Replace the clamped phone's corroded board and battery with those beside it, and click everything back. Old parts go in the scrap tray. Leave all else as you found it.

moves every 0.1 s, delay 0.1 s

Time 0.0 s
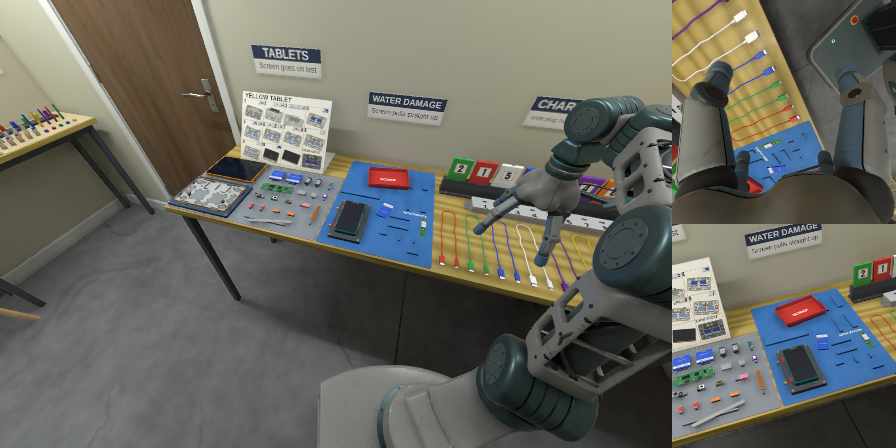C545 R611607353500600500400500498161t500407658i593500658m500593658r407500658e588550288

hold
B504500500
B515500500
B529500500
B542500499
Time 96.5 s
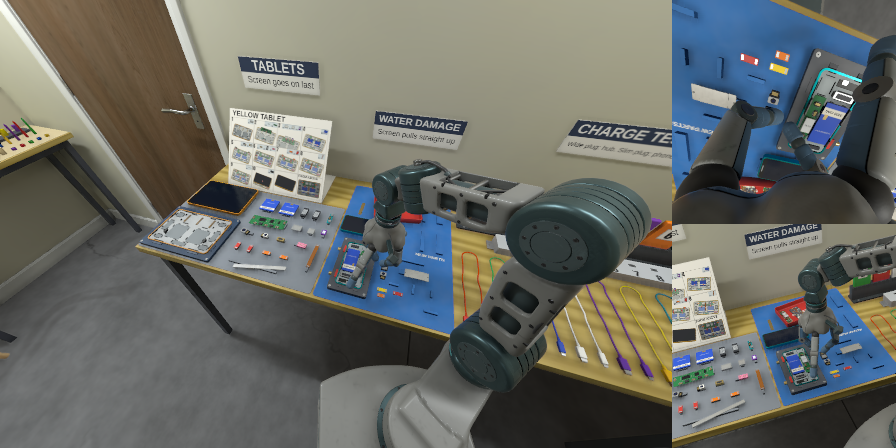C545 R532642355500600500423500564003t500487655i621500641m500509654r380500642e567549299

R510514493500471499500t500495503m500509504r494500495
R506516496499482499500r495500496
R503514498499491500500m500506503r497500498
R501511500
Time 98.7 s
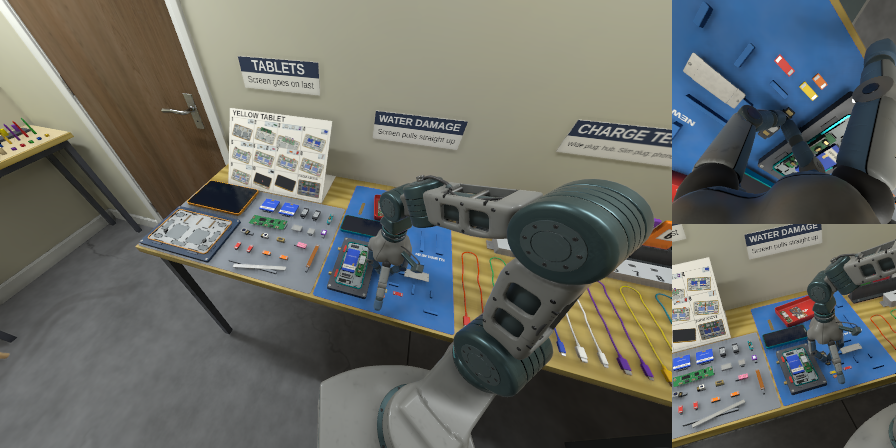C545 R536651353500600500404500529000t500490657i618500643m500508657r381500643e567550299

R500499500i493500505r507500505
R500496500i493500505r507500505
R500492500i493500505r507500505
R498486503i493500504r507500505
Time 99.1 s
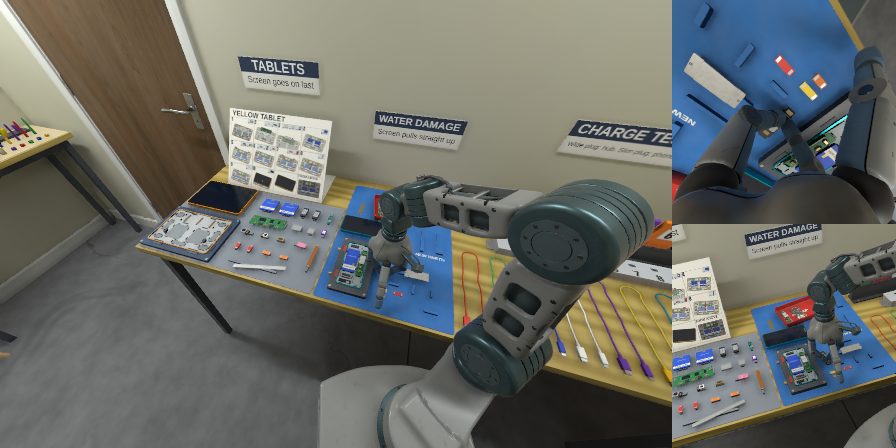C545 R536650353500600500404500529000t500490657i610500649m500508657r389500648e567550298

R496480508i493500504r504500503
R491479518i494500503r501500500
R485482529i494500503r497500498
R481490538
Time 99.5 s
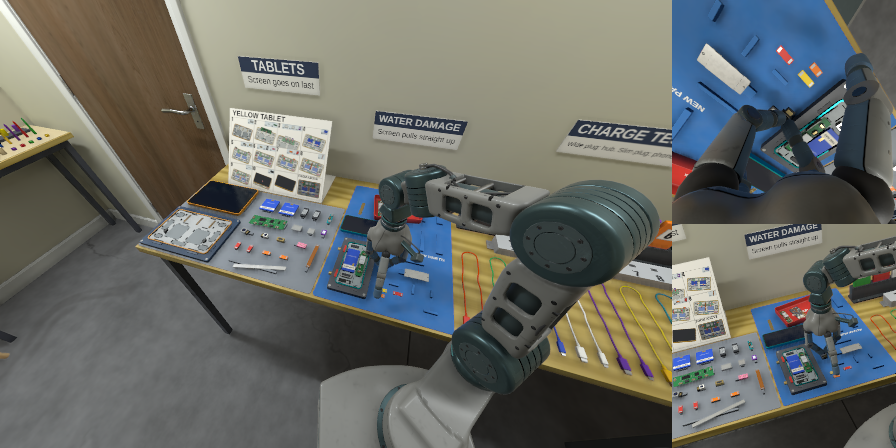C545 R534643356500600500404500529000t500490657i603500653m500508657r394500652e567549299

R480498540
R483506533501501500500
R488512523
R494513512
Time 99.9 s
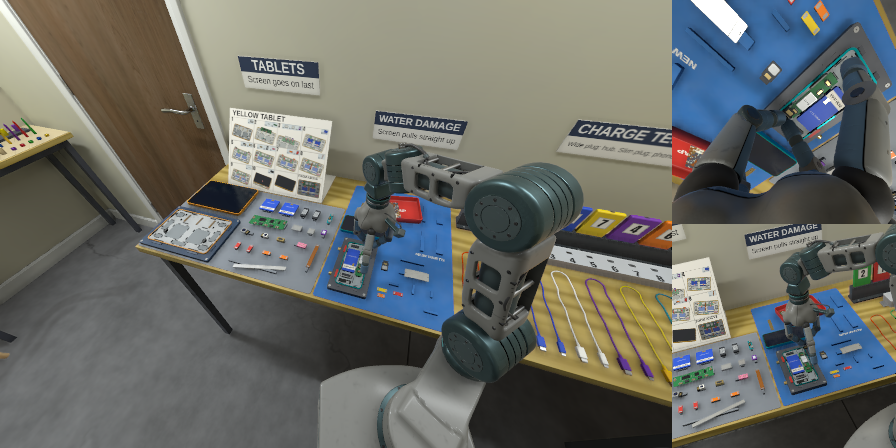C545 R527641372500600499404500529000t500490657i599500655m500508657r392500651e559552312

R497510505
R499506501
R500503500
hold
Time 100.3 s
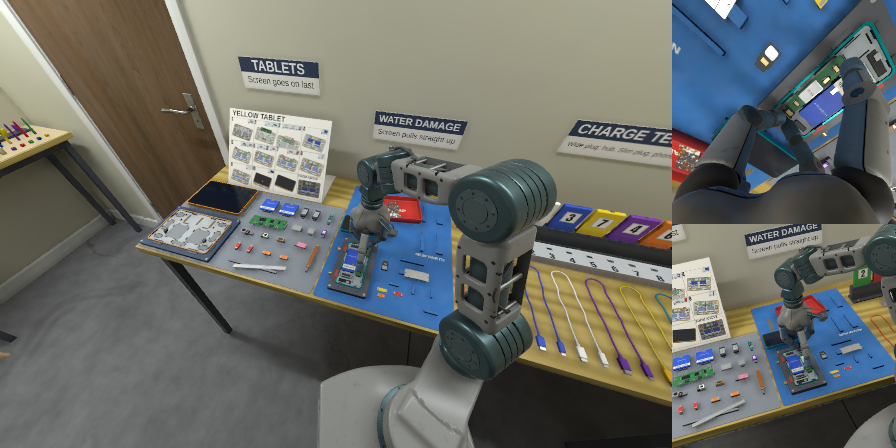C545 R525646375500600500405500530000t500490657i599500655m500508657r392500651e556553316

hold
hold
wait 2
R500502500
R500504500499500499500e501504502
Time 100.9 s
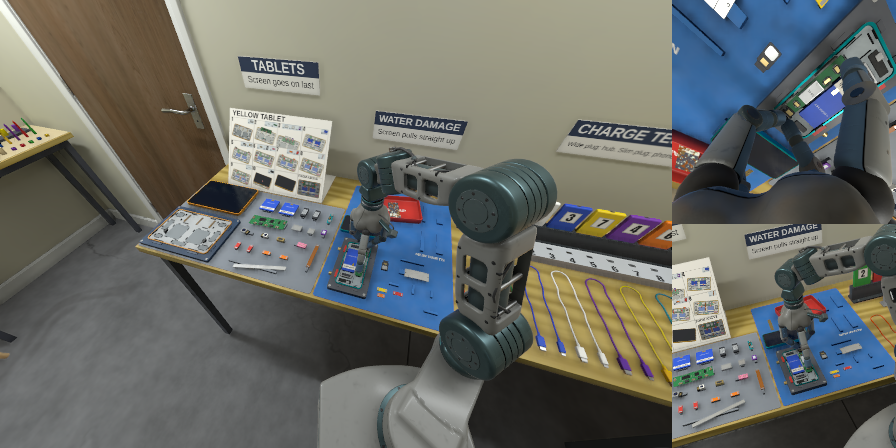C545 R525646375500600500405500530000t500490657i599500655m500508657r392500651e556553316

R500504500
R500503500500500500500
hold
hold
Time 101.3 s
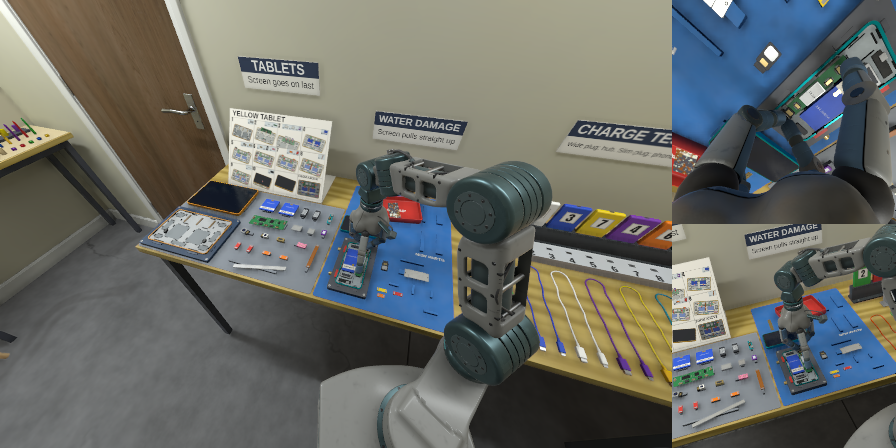C545 R525648375501600500405501530000t500490657i599500655m500508657r392500651e556555317

hold
Rt500507496i501500499m500489493r498500498
Rt500502498i511500494m500496496r494500496
Rt500496500i515500491m500505500r491500493
Rt500494501i520500487m500508501r490500492
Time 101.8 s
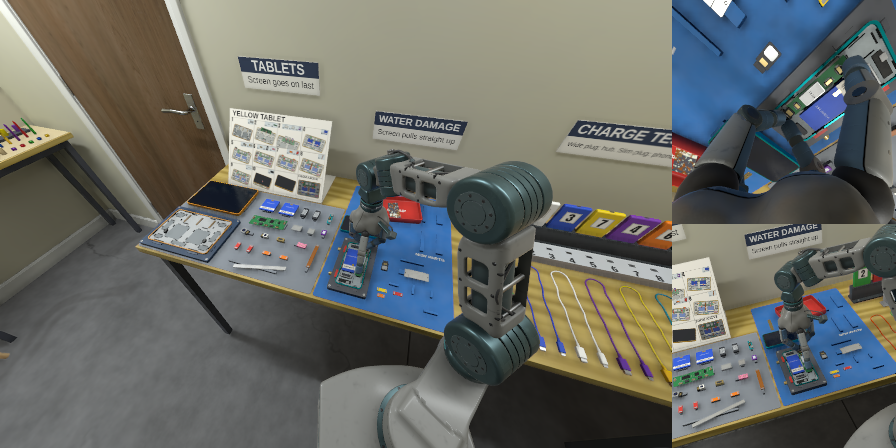C545 R525648375501600500405501530000t500490657i604500653m500508657r388500648e556555317

Rt500493501i517500488m500509501
Rt500496501m500505501r494500495
Rt500499500i506500495r494500495
hold
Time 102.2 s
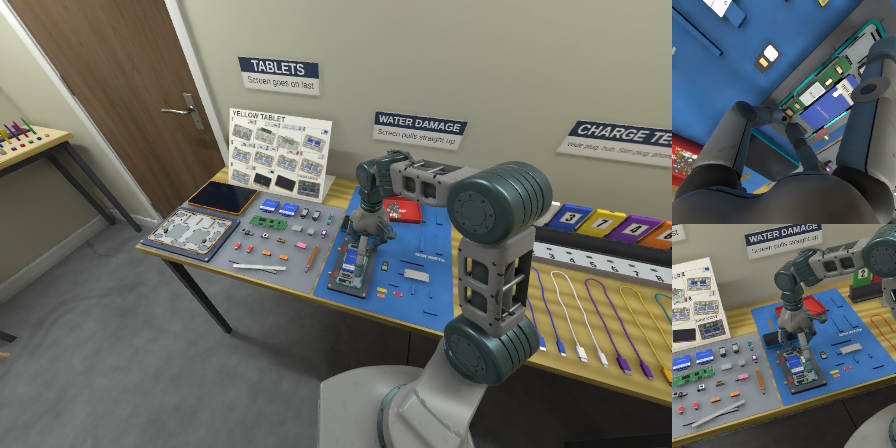C545 R525648375501600500405500530014t500483658i622500640m500516657r379500641e556555317

hold
Ri501500499
R500498500
R500496500
R502491498
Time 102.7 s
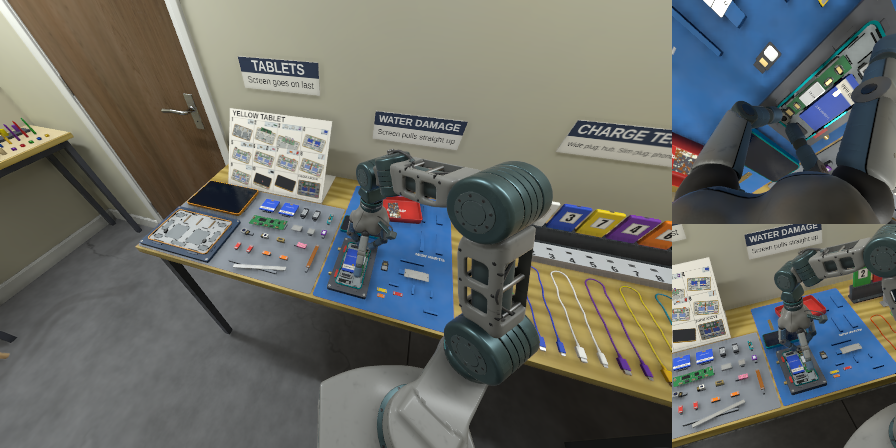C545 R525647375501600500405501530014t500484658i624500638m500516658r376500638e556555317

R505486493
R510485486
R517488477
R522496471
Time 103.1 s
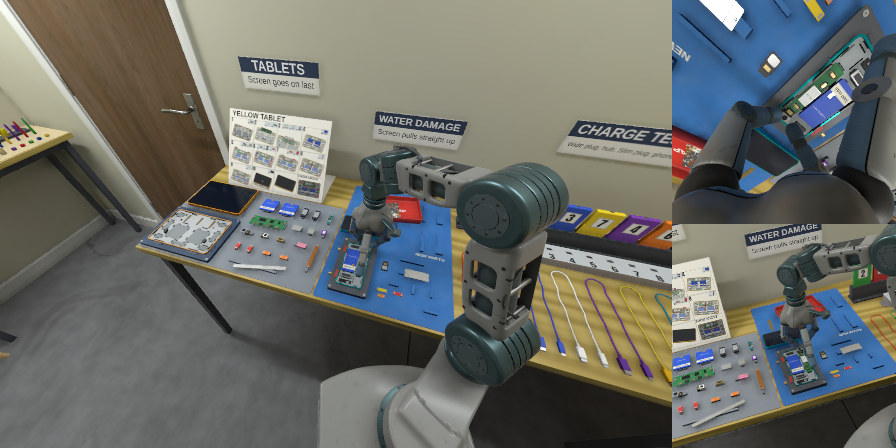C545 R527642372500600500405500530014t500484658i624500638m500516658r376500638e559553312

R523505469
R519513473
R513520482
R508521490
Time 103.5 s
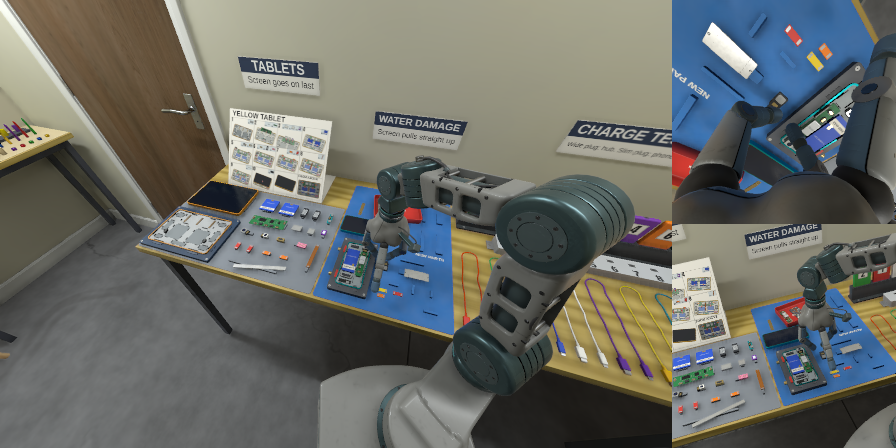C545 R536644360500600500404500530014t500484658i624500638m500516658r376500638e566550301

R503516496
R501510499
R500507501
R500504501
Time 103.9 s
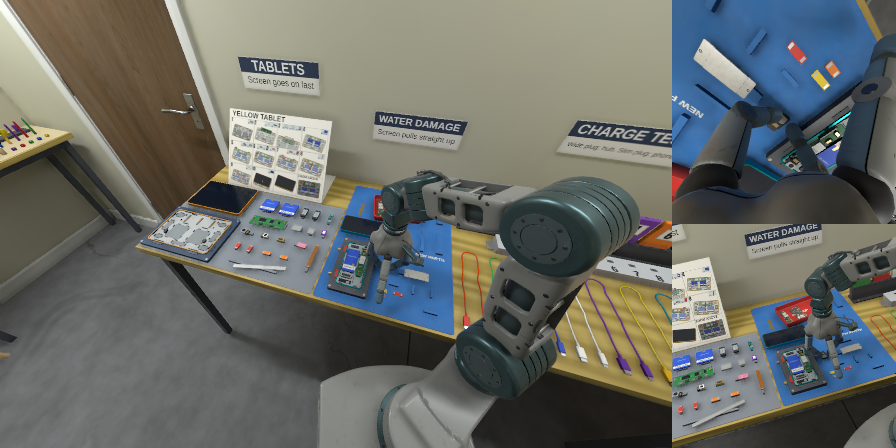C545 R538651357500600500404500530014t500484658i624500638m500516658r376500638e567550302

hold
hold
Rt500505500m500494500
hold
Rt500505500m500494500
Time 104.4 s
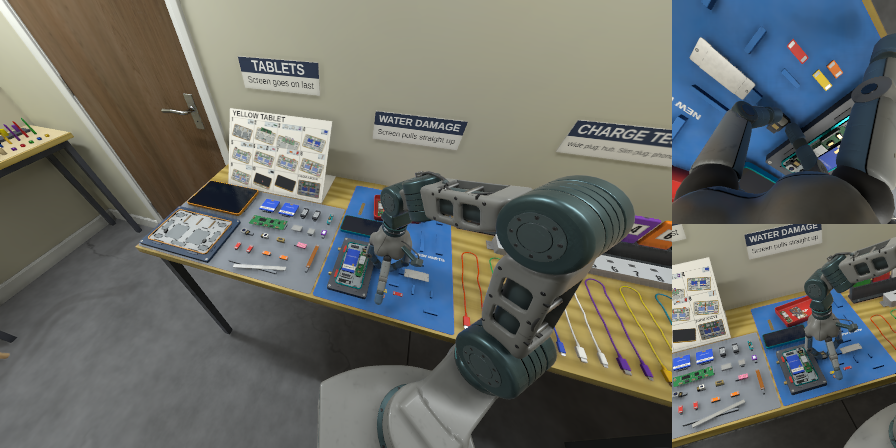C545 R538652358501600500404501530012t500485658i624500638m500515658r376500638e566551302

Rt500506500m500494500
Rt500505500m500494500
Rt500502499m500497498
Rt500505496i498500502m500491494r502500502
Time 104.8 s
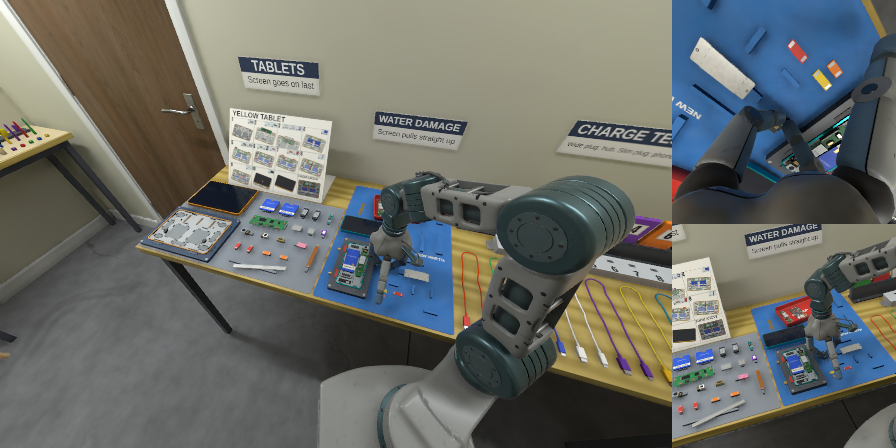C545 R538652358500600500405500530000t500490659i624500638m500509659r376500638e566551302

Rt500509494i494500505m500486491r506500505
Rt500510493i493500506m500484490r507500506
Ri493500506r507500506
Rt500510494i493500505r507500505
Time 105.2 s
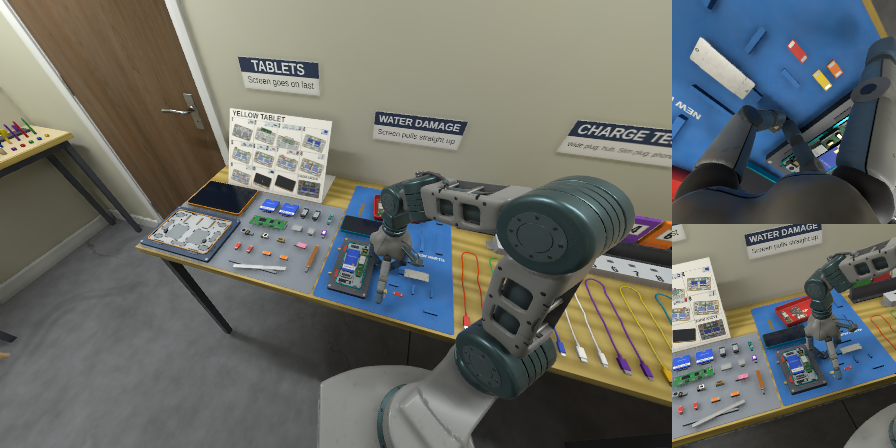C545 R538652358500600500404500530000t500490658i619500642m500509658r380500642e566551302

R500499500i493500505r507500505
R500497500i493500505r507500505
R500493500i493500505r507500505
R499490499i493500505r507500505
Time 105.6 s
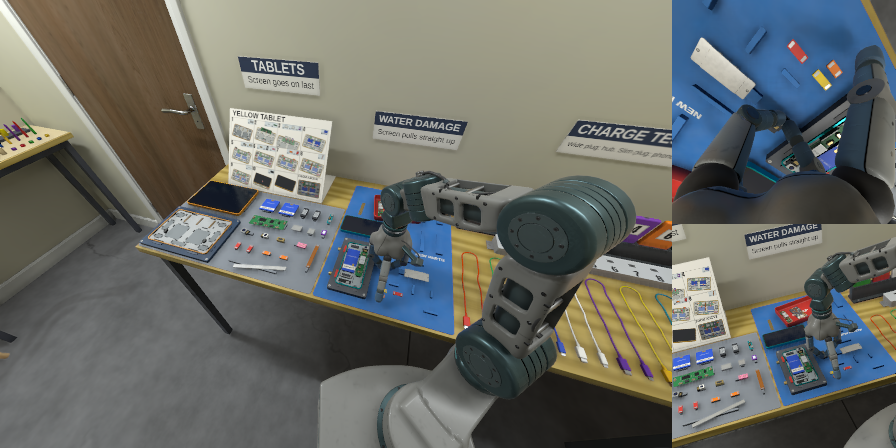C545 R538651358500600500404500530001t500490657i612500648m500509658r388500648e566551302

R494483496
R487477492i498500501
R476479485i502500498r499500499
R466485479
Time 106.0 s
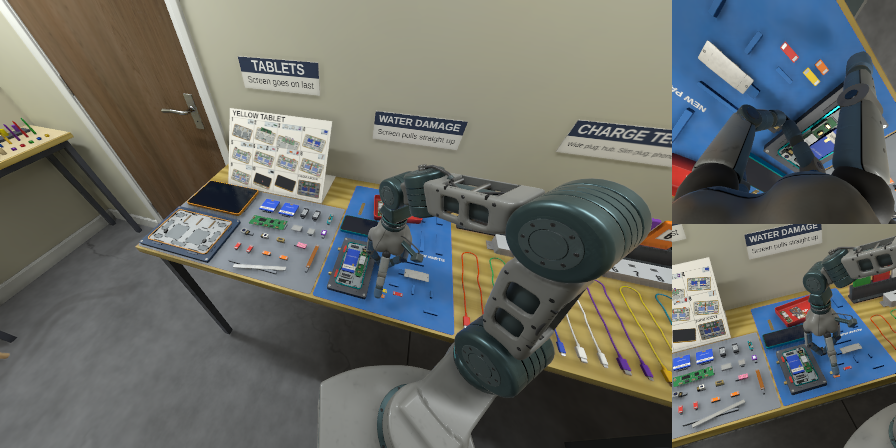C545 R535644356500600500405500530001t500490657i605500653m500509658r395500653e567550299

R461494476i499500501r499500499
R462503476i494500503r502500501
R472510482i495500503r504500502
R483514488i499500500r504500502
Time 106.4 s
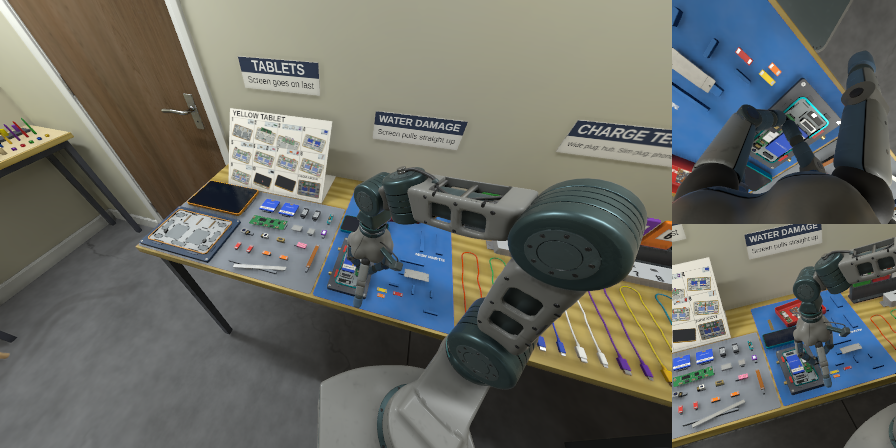C545 R520641346501600500405501530001t500490657i605500652m500509658r394500652e565549297

R492513494i498500501r504500502
R497510498r504500502
hold
hold
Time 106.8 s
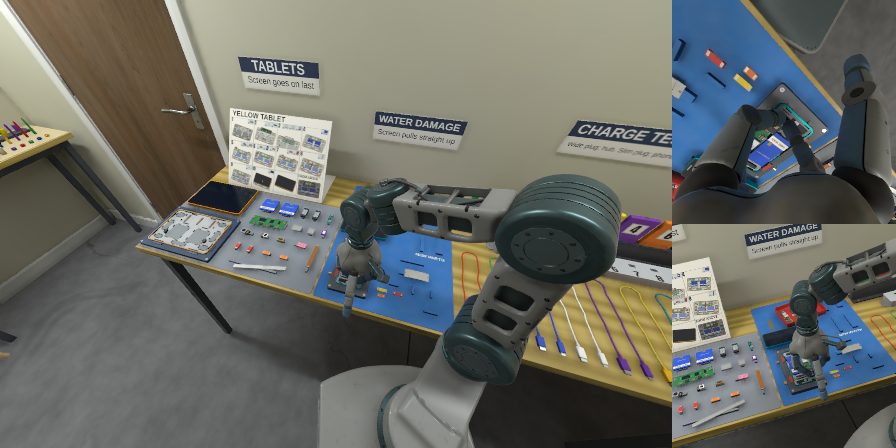C545 R515646343501600500405501530001t500490657i602500654m500509658r399500654e562549299

Ri498500501r503500501
R500500501
hold
hold
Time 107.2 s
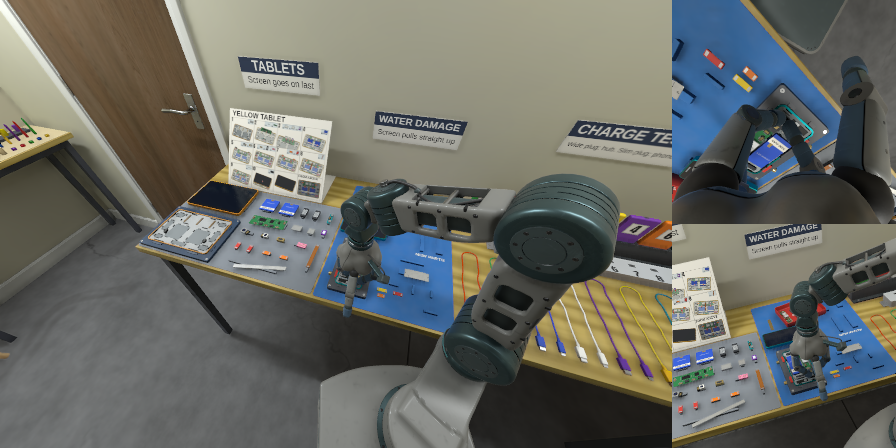C545 R515647343500600500405500530001t500490657i600500655m500509658r402500656e562549299

R500501501
R500502501
R500503500
R500504500
R500504500
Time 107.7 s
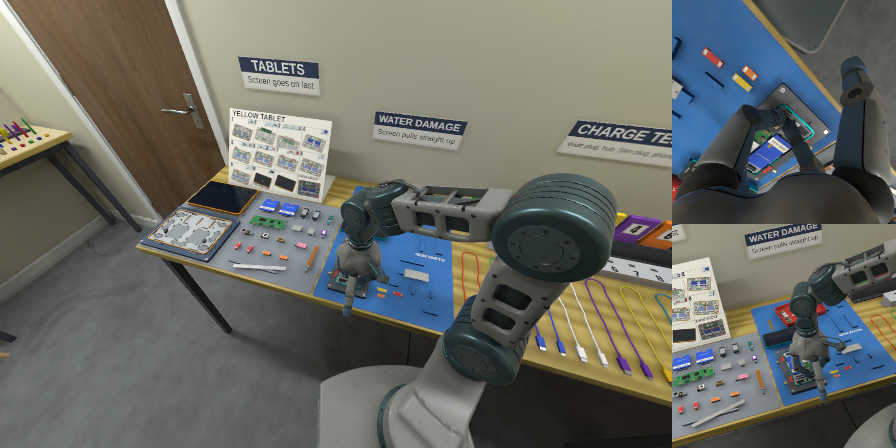C545 R515648343500600500405500530001t500490657i599500655m500509658r403500656e562549300

hold
hold
hold
R501500500t500506496i506500496m500489493r495500497
Rt500500499i517500489m500499497r483500490
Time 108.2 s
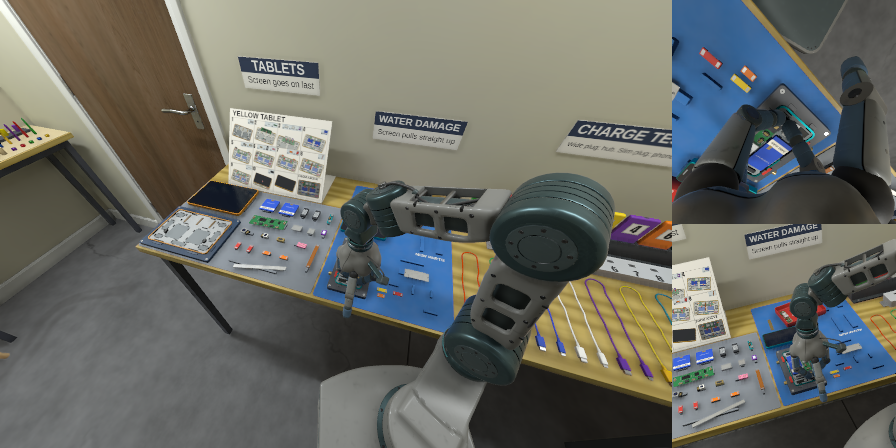C545 R515648344500600500404500530001t500490657i599500655m500509658r403500656e561549300

Rt500495500i518500488m500506499r479500487
Rt500494501i517500488m500507500r480500486
Ri511500491r486500490
Ri508500494m500503501
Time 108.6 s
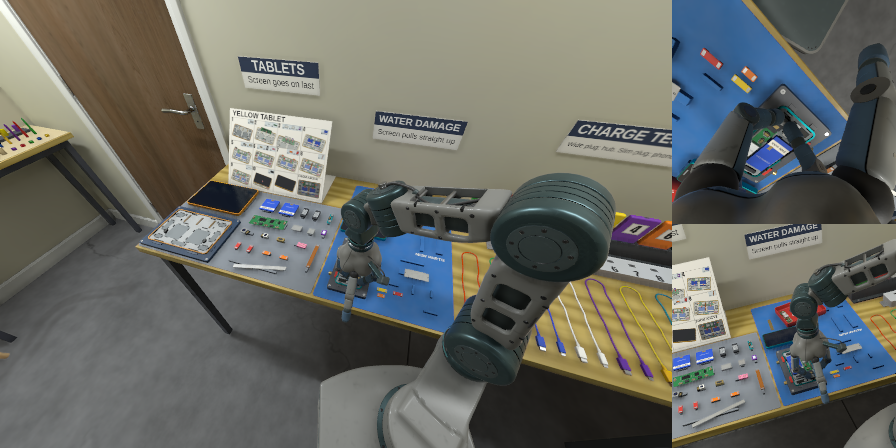C545 R515648343500600500405500530008t500486657i616500644m500513656r384500644e561549300

hold
R500499500
R500497500
R500495500
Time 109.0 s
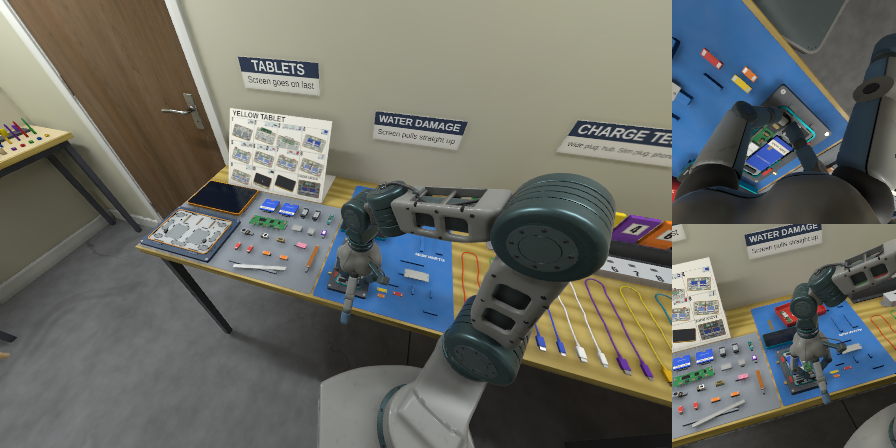C545 R515648343500600500405500530013t500484657i624500638m500516657r376500638e561549300

R500492500
R500490500
R500493500
hold
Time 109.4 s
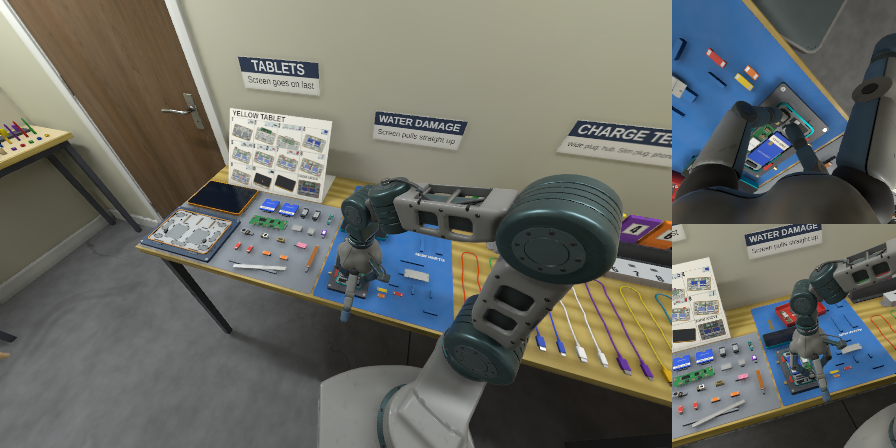C545 R515645343500600500404500530014t500484657i624500638m500516657r376500638e563549299

hold
R507493498t500499500m500501500
R516487496
R532488493500499501500
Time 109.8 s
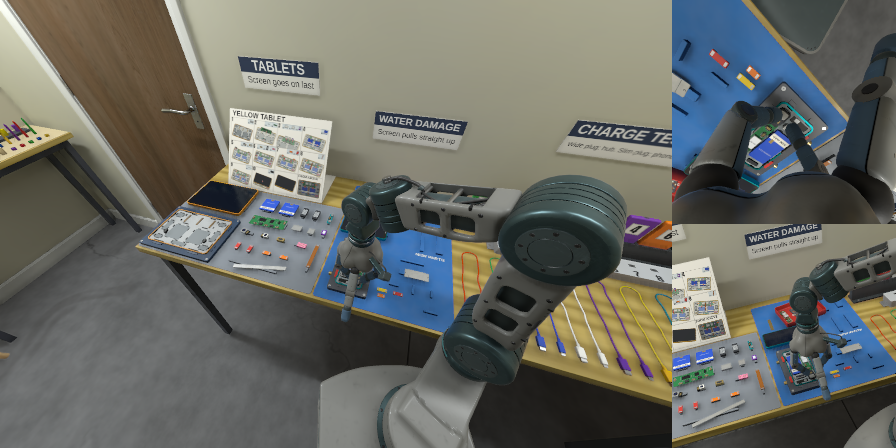C545 R516643343500600500405500530014t500484658i624500638m500516657r376500638e564549298

R544495491
R551503489
R549512489
R536520491500499499500
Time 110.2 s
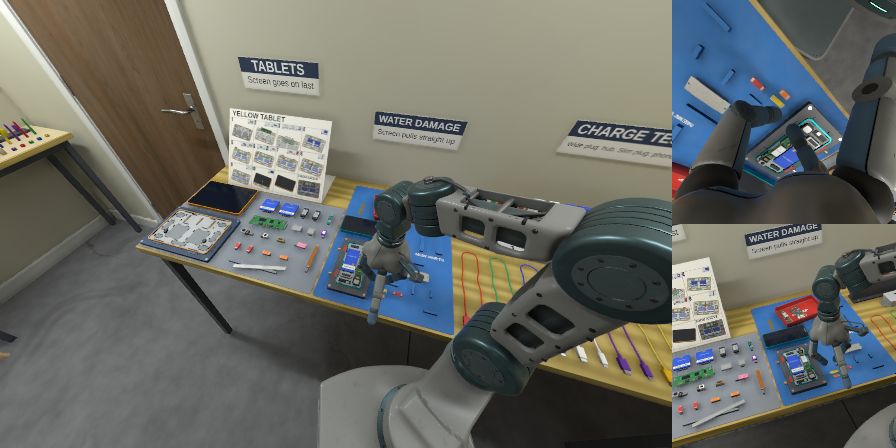C545 R533641340499600500404499529015t500483658i624500638m500517657r376500638e574549287

R523524495
R511520498
R503514499
R500508500
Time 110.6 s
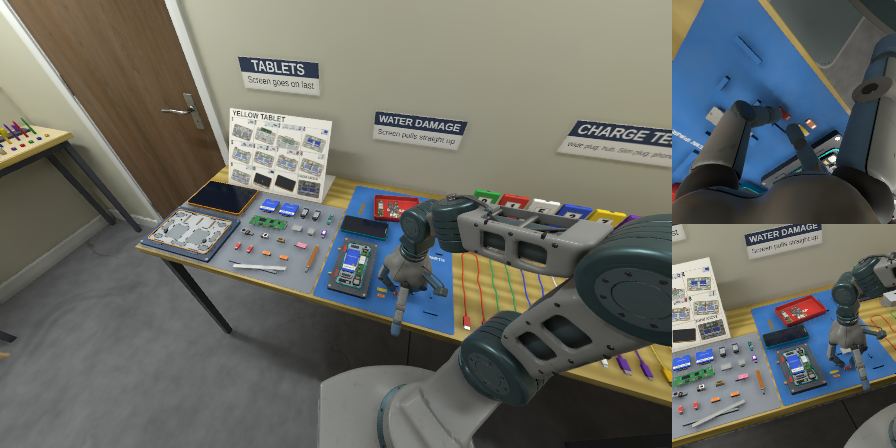C545 R544650337500600500404500528015t500483658i624500638m500517657r376500638e577549283

R500505500
R500503500
hold
hold
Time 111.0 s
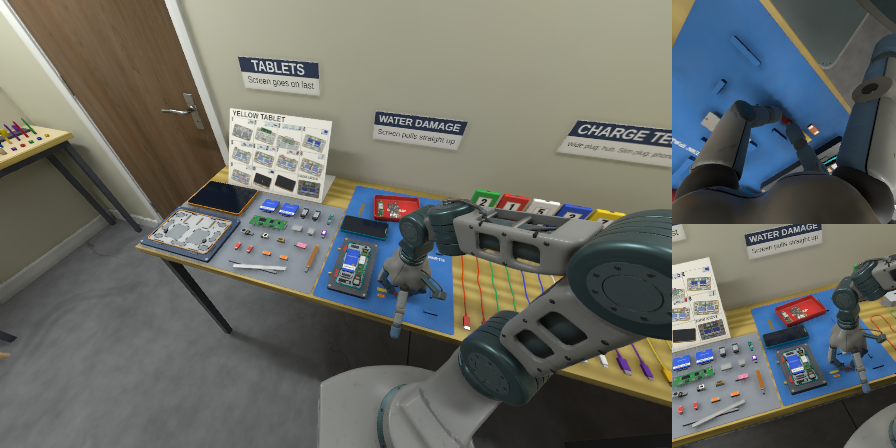C545 R544653337500600500404500528015t500483658i624500638m500517657r376500638e576549285

hold
Rt500505500m500495500
hold
Rt500505500m500495500
Rt500506500m500494500
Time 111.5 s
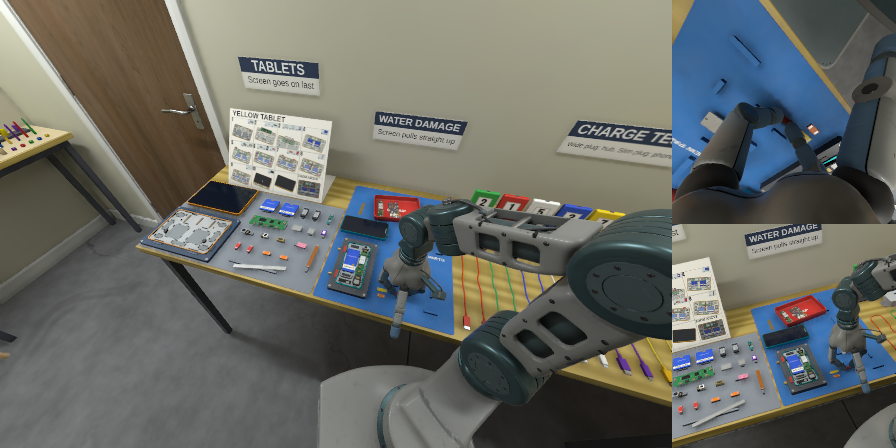C545 R544652337500600500404500528009t500487658i624500638m500514658r376500638e576549285

Rt500503500m500495500
Rt500503498m500496498
Rt500506496i497500502m500490494r503500502
Rt500510493i493500506m500485490r506500506
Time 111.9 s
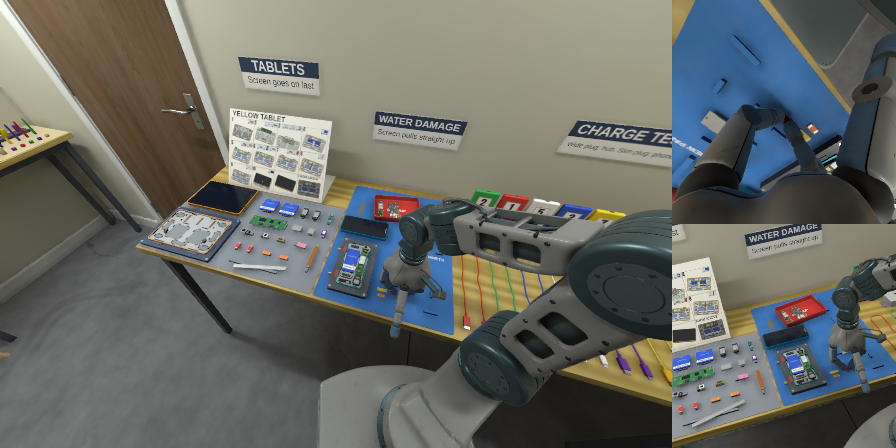C545 R544652337500600500404500528006t500487658i624500638m500513659r376500638e576549285

Rm500484490r507500506
R500501500t500511494i493500505r507500505
R500500500i493500505m500484491r507500505
R500499500i493500505r507500505
